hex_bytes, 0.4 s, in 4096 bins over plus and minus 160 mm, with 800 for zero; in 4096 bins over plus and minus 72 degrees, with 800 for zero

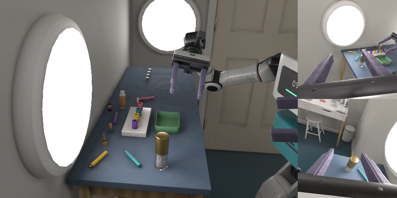R 130 350 870, -18 48 -86, -98 -17 11, 80. L 257 246 486, -83 27 48, 41 -27 87, 85. Base. Camera 590, 1 40 92, 100 -2 0

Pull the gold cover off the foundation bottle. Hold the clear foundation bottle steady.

71A8A9A3C6C966F9CC5F95988C6BF17467AB8B555E800800800
